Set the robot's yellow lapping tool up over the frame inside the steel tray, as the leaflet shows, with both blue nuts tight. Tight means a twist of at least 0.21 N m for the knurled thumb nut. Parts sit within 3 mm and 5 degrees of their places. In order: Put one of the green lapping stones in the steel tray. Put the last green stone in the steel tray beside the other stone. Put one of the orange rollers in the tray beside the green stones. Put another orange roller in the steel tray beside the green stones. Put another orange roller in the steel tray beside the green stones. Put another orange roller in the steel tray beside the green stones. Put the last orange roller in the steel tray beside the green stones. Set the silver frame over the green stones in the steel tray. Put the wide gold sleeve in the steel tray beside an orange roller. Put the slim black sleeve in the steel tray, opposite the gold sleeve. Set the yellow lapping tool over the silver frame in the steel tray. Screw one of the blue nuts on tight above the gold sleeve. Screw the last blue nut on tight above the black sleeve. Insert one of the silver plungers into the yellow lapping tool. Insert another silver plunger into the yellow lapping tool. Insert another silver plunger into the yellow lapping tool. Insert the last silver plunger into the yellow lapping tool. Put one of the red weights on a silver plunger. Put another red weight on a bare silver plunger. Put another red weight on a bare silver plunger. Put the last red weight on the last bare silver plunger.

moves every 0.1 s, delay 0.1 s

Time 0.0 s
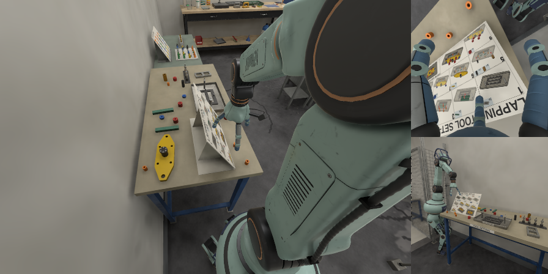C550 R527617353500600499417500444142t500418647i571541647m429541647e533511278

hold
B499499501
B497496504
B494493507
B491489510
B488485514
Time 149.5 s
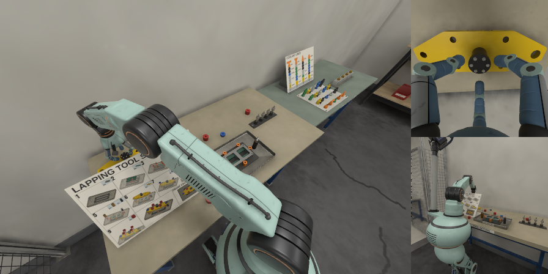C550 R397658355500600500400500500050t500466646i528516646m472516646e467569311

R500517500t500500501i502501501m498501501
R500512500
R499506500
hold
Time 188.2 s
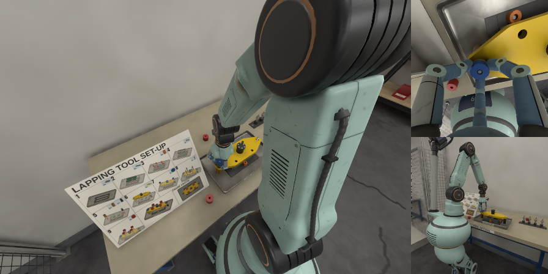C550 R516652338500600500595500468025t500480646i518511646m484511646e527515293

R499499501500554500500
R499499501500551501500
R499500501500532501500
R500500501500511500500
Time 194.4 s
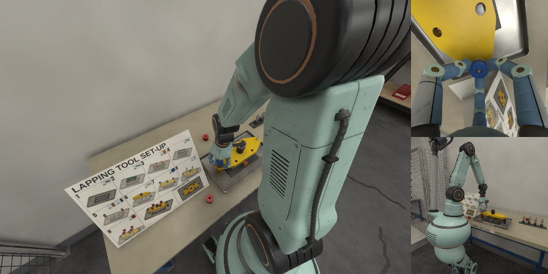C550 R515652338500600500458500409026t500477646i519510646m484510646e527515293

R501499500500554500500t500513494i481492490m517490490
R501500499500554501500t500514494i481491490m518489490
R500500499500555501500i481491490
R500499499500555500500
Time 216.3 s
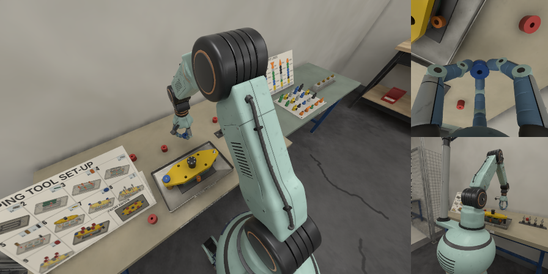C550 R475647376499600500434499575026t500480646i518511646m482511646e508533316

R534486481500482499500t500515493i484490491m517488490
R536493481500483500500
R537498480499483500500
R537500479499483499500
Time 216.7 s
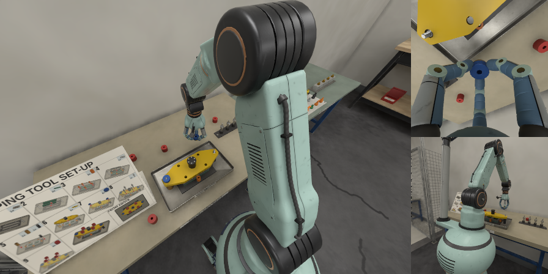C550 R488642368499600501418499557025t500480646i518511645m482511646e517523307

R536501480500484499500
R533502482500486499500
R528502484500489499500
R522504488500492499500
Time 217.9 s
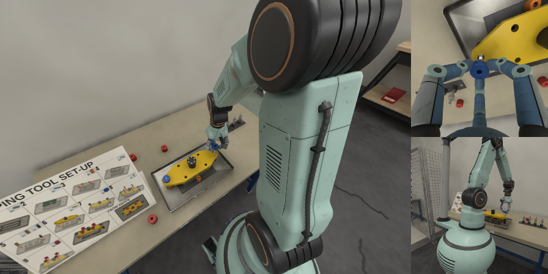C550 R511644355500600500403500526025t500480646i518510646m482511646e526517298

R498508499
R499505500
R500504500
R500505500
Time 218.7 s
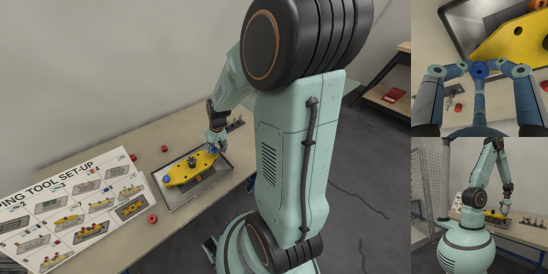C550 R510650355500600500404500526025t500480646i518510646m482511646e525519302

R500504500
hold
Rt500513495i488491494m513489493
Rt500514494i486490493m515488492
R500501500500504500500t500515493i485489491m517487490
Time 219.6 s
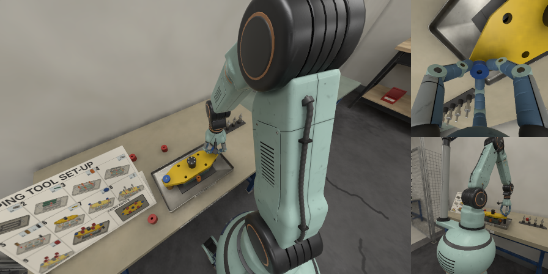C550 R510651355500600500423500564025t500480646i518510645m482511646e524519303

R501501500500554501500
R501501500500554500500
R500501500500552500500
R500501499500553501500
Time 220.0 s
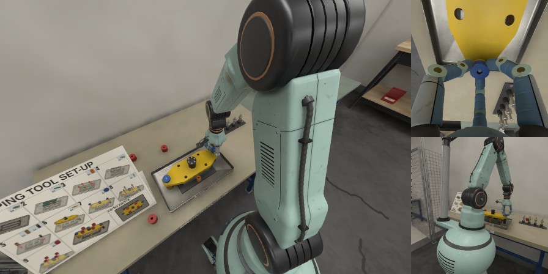C550 R510651355500600500483500598025t500480646i519510645m483511646e524519303

R500500499500553501500
R500500500500554501500
R500501500500553501500
R500501500500553500500i484490492m514486491
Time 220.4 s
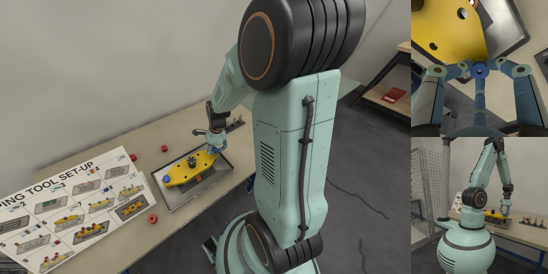C550 R510651355500600500567500574025t500480646i519510645m483511646e524519303

R500500500500552500500
R500500500500552501500
R500501500500552501500
R500500500500553500500
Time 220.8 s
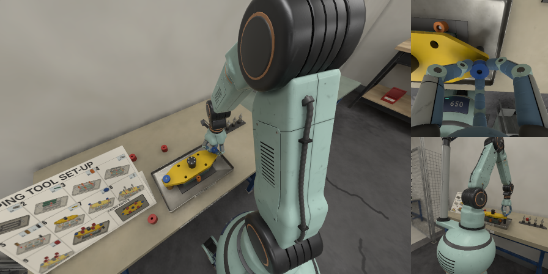C550 R510651355499600500600501503025t500480646i519510645m483511646e524519303

R500500500500552500500
R500500500500552500500
R500500500500552500500
R500500500500549500500
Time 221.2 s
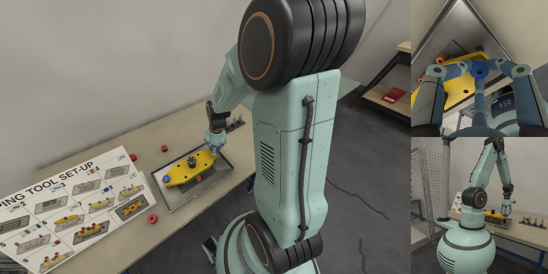C550 R510651355500600500572500431025t500480646i518509645m483510646e524519303

R500500500500531500500
R500500500500511500500
hold
hold
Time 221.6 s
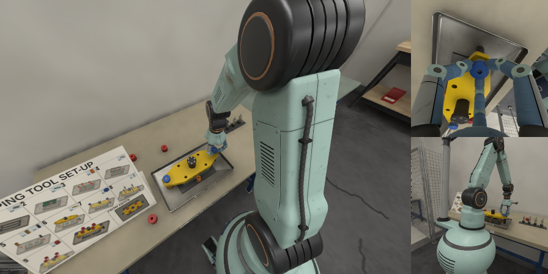C550 R510651355500600500542500409026t500479646i519510646m482510646e524519303

Rt500508497i492495496m507493496
Rt500501500i499500500m501500500
Rt500498500i502501500m498501500
Rt500496500i504502500m497502500
Rt500496500i504502500m496502500
Rt500497500
Rt500497500i501501500
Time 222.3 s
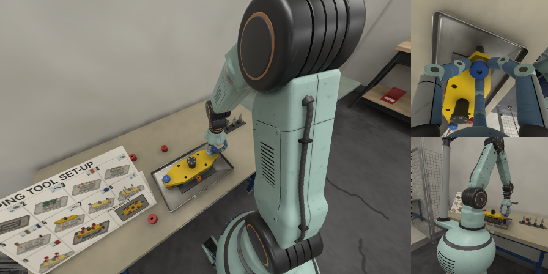C550 R510651355500600500542500409033t500476647i522511646m480512646e524519303

Ri501501500
R500500500500488500500m499500501
R500500500500466500500i501501501m499500500
R500500500500450500500
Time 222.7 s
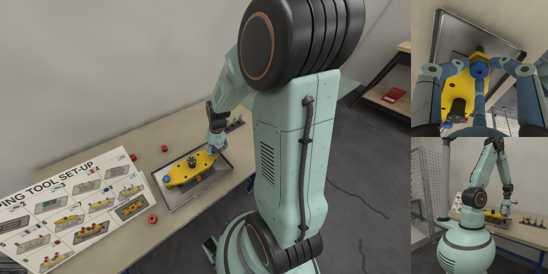C550 R510651355500600500555500417038t500473647i523513646m477513647e524519303

R500500500500446500500
R500500500500445500500
R500500500500446499500
R500500500500446499500
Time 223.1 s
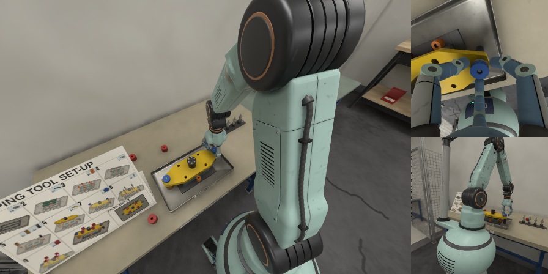C550 R510651355500600500599500483039t500473647i524513647m477513646e524519303

R500500500500445500500
R501500500500445500500
R501500500500445500500
R500500500500446500500
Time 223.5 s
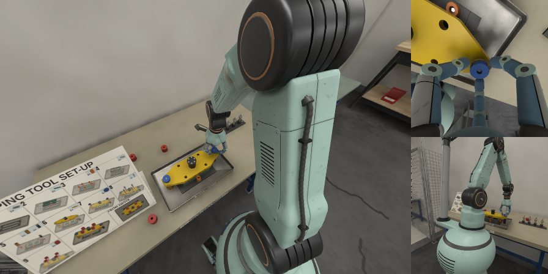C550 R510651355500600500584500554039t500473647i524513647m477513646e524519303

R500500500500445500500
R500500500500444500500
R500500500500445500500
R500500500500446499500
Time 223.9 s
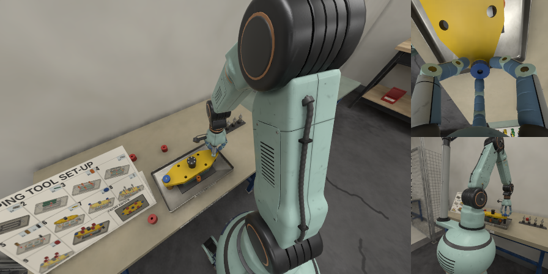C550 R510651355500600500506500600039t500473647i524513647m477513646e524519303

R500500500500445499500
R499501500500446500500
R500501500500445500500
R500500500500445500500
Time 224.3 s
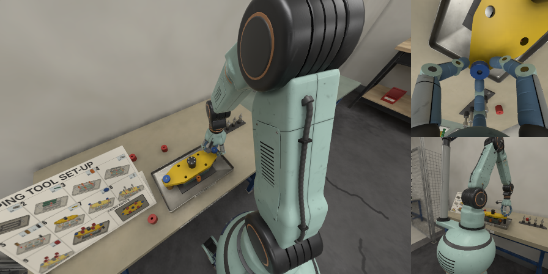C550 R510651355500600500438500579039t500473647i524513647m477513646e524519303

R500499500500446500500
R500500500500445499500
R500500500501445499500
R500500500500445500500
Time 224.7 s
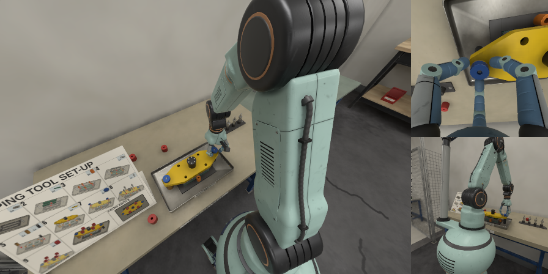C550 R510651355500600500400500496039t500473647i524513647m477513646e524519303

R500500500500445500500
R500500500500446500500
R500500500500445499500
R500500500501446499500
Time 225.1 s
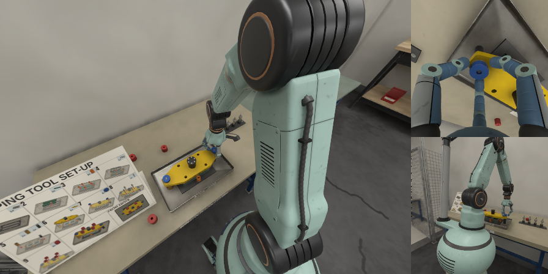C550 R510651355500600500437500423039t500473647i524513647m477513646e524519303

R500500500500446500500
R500500500500457500500
R500500500500480500500
hold
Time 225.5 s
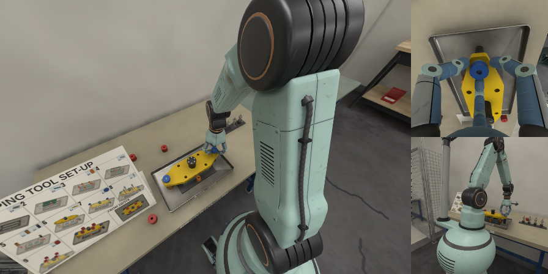C550 R510651355500600500500500400039t500473647i524513647m477513646e524520303

hold
Rt500505500i495498500m504498500
hold
Rt500505500i495497500
Rt500501500i495497500m504498500
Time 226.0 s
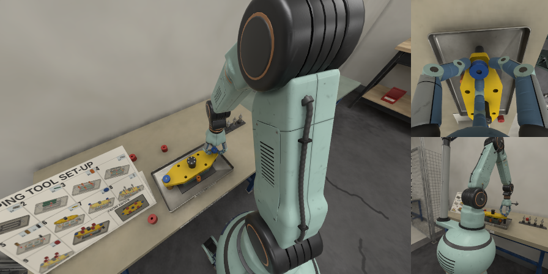C550 R510651355500600500501500400033t500476647i521512647m479512646e524519303

Ri495497500m504498501
Ri497499499m504498500
Rt500507497i493496496m506497497
Rt500513495i486492493m513493493
R500500500500504500500t500515494i483491491m515491491
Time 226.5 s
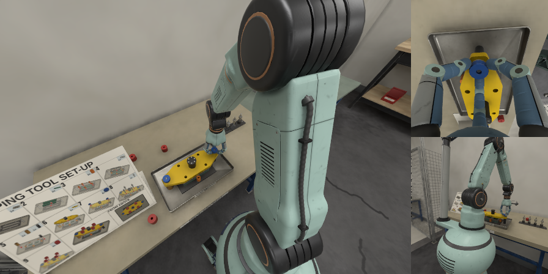C550 R510651355500600500501500400028t500476647i518510647m481511647e524519303

R500500500500523500500t500512495i487492493m512493493
R500500500500544500500i487493493m512492493
R500500500500553500500i485493492m513491493
R500500500500555501500t500513494i483492491m515490491
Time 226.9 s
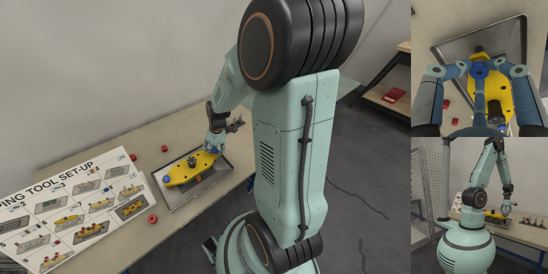C550 R510651355500600500467500406025t500479646i517509646m482511646e524520303

R500500500500554501500t500514494i482491490m517489490
R500500500500554500500t500515494i481490490m517488490
R500500500500555500500
R500500500500554500500
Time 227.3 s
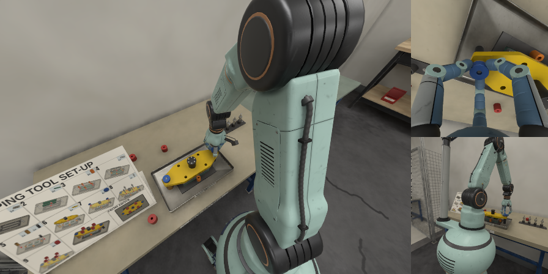C550 R510651355500600500408500462025t500479646i517509646m482511646e524519303

R500500500500554501500
R500500500500554501500
R501500500500556501500
R501500500500555500500
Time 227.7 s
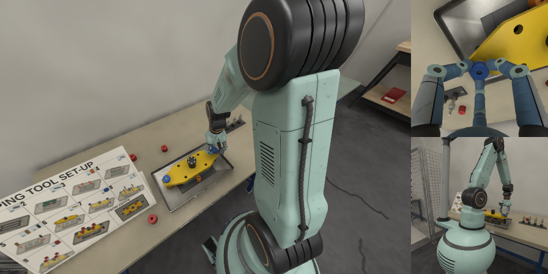C550 R510651355500600500409500542025t500480646i517509646m482511646e524519303

R501500500499554500500
R501500500500554501500
R501500500500555501500t500513494i480491489m517487490
R501500500500554500500
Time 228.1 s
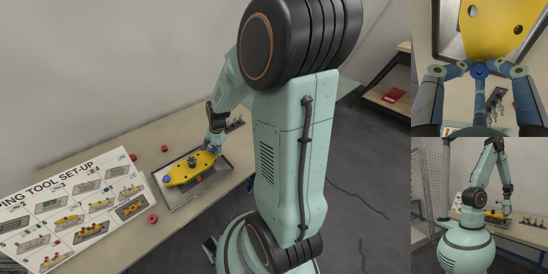C550 R510651355500600500471500596025t500480646i518509646m483511646e524520303

R501500500500556500500
R501500500500556500500
R501500499500554500500
R501500499500554501500
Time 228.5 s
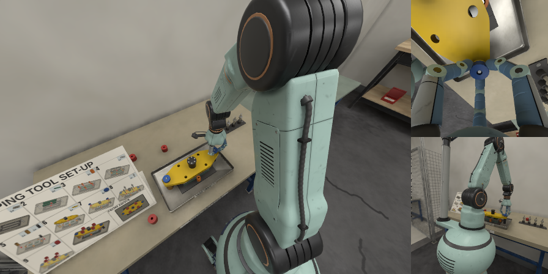C550 R510651355500600500552500585025t500479646i517509646m483511646e524520303

R501500499500555501500
R501500499500554500500
R501500499500554500500
R501500499500555500500
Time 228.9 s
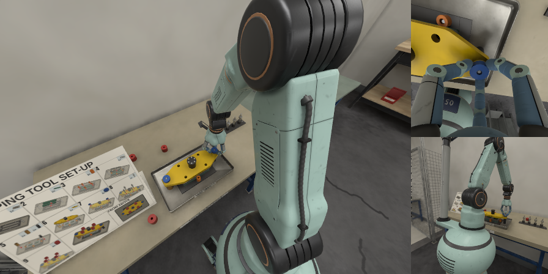C550 R510651355500600500598500519025t500479646i517509646m483511646e524520303

R500500499499554500500
R500500499499555500500
R500500499500554500500i480492490m516487490
R500500499500551500500
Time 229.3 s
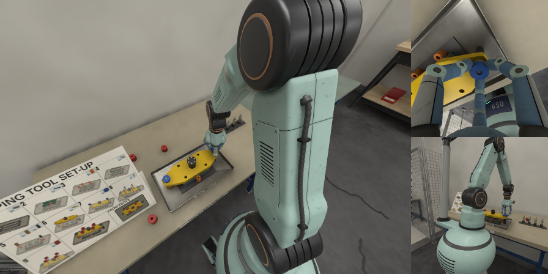C550 R510651355500600500580500440025t500479646i517509646m482511646e524520303

R500500499500531500500
hold
hold
R500500499500500500500
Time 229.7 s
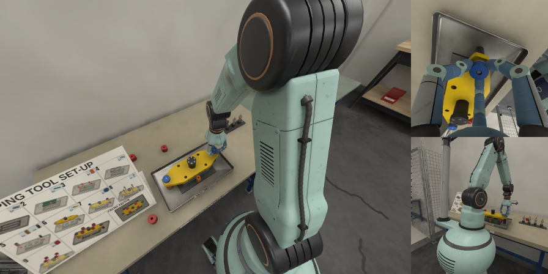C550 R510652355500600500542500409025t500479646i517510646m482510646e524520303

Rt500511495i485494493m513490493
Rt500504499i495498498m505497498
Rt500499500i501501500m499501500
Rt500497500i503502500m497502500
Rt500495500i504503500m496502500
Rt500495500i506504500m495503500
Rm497502500
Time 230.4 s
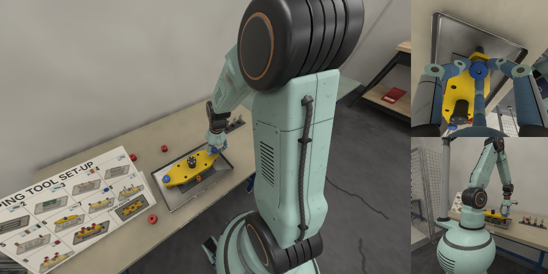C550 R510651354500600500542500409031t500475647i520511646m479512646e524520303

Rt500499500i503502500
R499500501500496500500
R499500500500477500500
R500500500500457500500
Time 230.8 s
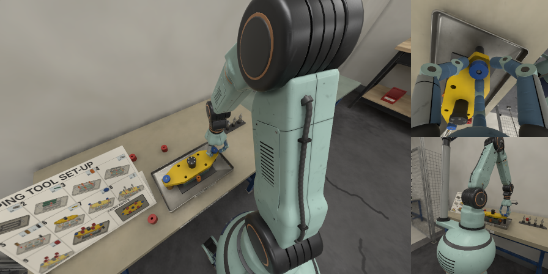C550 R510652355500600500545500411039t500472647i524514647m477513646e524520303

R500499500500447500500
R500499500500445499500
R500500500500445499500
R500500500500446500500
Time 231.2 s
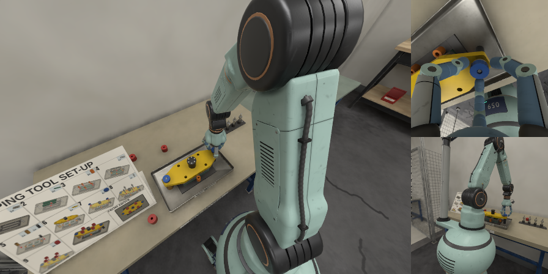C550 R510651355500600500594500465039t500472647i524514647m477514646e524520303

R500500500500446500500
R500500500500445500500
R500500500500445500500
R500500500500446500500
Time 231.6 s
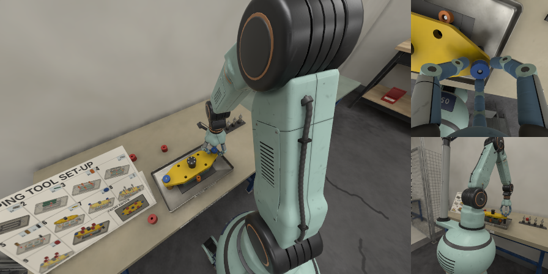C550 R510651355500600500589500546039t500472647i524514647m477514646e524520303

R500500500500446500500
R500500500500446500500
R500500500500446500500
R500500500500445499500
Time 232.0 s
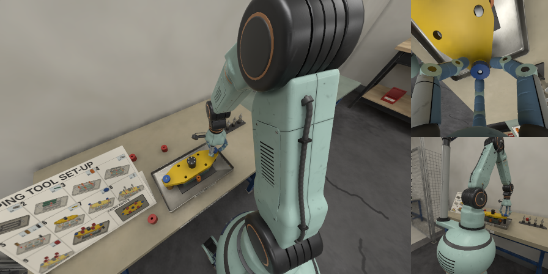C550 R510651354500600500536500593039t500472647i524514647m477514646e524520303

R500500500500445499500
R500500500500445500500
R500500500500445500500
R500500500500446500500
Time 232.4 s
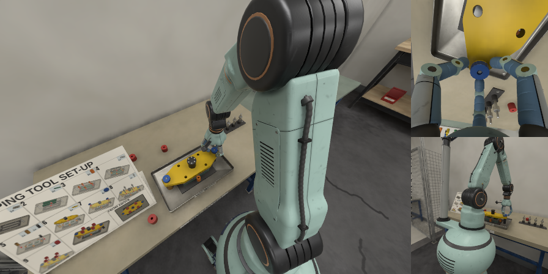C550 R510651354500600500446500584039t500472647i524514647m477514646e524520303

R500500500500445499500
R500500500500445499500
R499499500500446500500
R500499500500445500500
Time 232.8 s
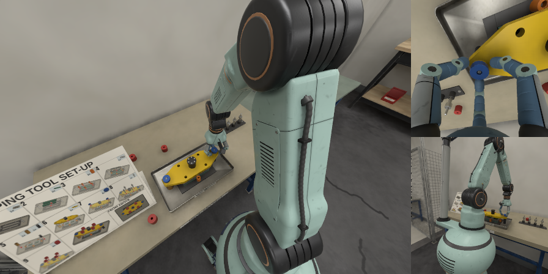C550 R510651354500600500401500517039t500472647i524514647m477514646e524520303

R500500500500446500500
R500500500500446500500
R500500500501445500500
R500500500501445500500
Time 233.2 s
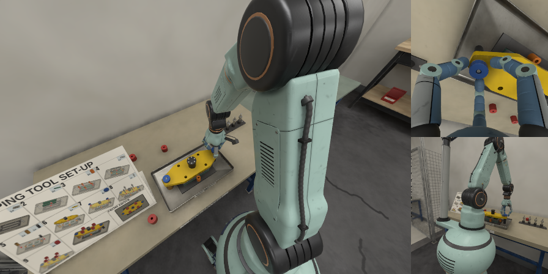C550 R510651354500600499422499438039t500472647i524514647m477514646e524520303

R500500499500446499500
R500500500500449499500
R500500500500469500500
R500500500500489500500
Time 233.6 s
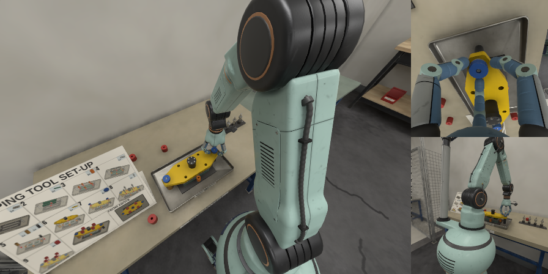C550 R510651354500600500492500400039t500472647i524514647m477514646e524519303

hold
hold
Rt500506500i496497500m504498500
hold
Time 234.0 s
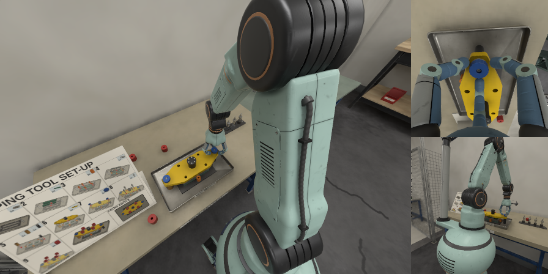C550 R510651354500600500502500400039t500472647i524514647m477514646e524519303

Rt500506500
Ri496498500m504498500
Rt500500499i496498500m504498500
Ri496498500
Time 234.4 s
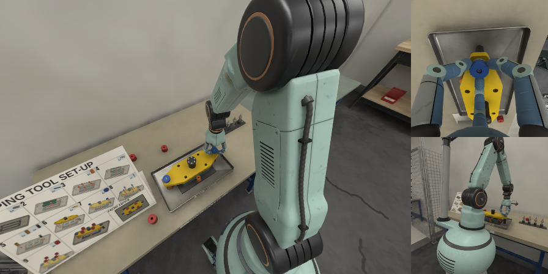C550 R510651354500600500502500400029t500477647i520511647m481511646e524519303

Rt500504499i497498499m502498499
Rt500511496i491495495m509495495
Rt500516494i484491491m515491492
Rm515491492
R500500500500513500500
R500500500500535500500
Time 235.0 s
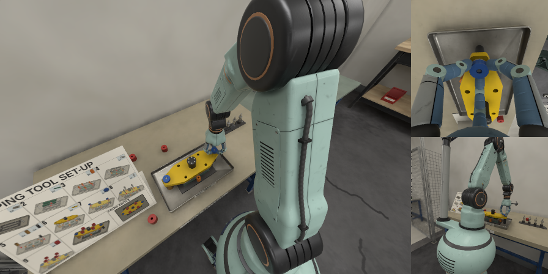C550 R510651354500600500502500400025t500479647i517510646m483511646e524520303

R500500499500549500500
R500500499500553501500t500515494i485490492m515490492
R500500499500555501500t500516492i483489490m516489490
R500500499500555500500
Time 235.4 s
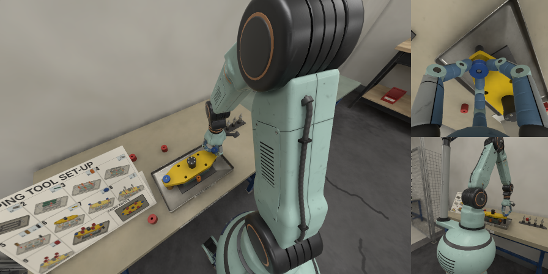C550 R510651354500600500448500414025t500479647i517510646m483511646e524519303

R500500499499555500500t500516493
R500499499499554501500
R500499499500554500500
R500500499500555500500
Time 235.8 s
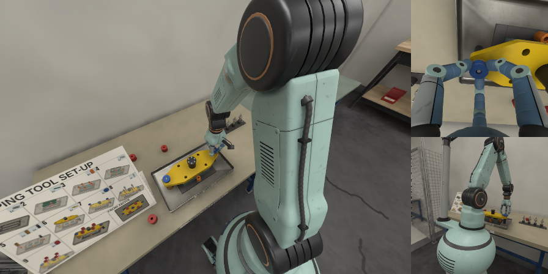C550 R510651354500600500402500481025t500479646i517510646m483510646e524520303

R500500499500555501500
R500499498500555501500
R500499498500555500500i485488491m517488490
R500500499499554500500
